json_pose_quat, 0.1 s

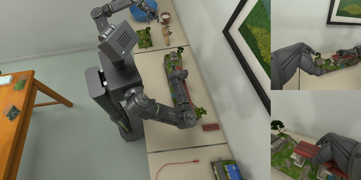R 493 24 192, 12 54 -83, 97 -22 0, 25, tips 13 12 105, 13 62 105, 5 38 53, -8 35 47, -18 35 43. L 401 373 433, -12 -70 -71, -98 17 0, 37, tips 12 -6 105, 12 -73 106, 6 -36 62, -9 -33 55, -18 -33 50. Base. Camera 44 -435 1115, 6 44 -90, 94 -33 -10
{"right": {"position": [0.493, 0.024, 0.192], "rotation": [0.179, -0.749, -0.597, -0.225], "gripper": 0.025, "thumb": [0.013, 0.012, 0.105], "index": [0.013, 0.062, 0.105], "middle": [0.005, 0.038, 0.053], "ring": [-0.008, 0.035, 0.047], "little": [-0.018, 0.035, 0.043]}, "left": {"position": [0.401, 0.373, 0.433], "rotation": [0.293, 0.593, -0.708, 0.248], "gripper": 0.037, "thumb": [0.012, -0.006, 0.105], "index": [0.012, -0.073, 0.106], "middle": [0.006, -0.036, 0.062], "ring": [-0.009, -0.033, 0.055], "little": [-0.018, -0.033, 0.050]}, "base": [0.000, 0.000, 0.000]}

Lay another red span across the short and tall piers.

{"right": {"position": [0.493, 0.023, 0.187], "rotation": [0.176, -0.753, -0.594, -0.222], "gripper": 0.009, "thumb": [0.014, 0.031, 0.101], "index": [0.015, 0.044, 0.100]}, "left": {"position": [0.401, 0.372, 0.433], "rotation": [0.292, 0.593, -0.709, 0.248], "index": [0.012, -0.073, 0.105]}}
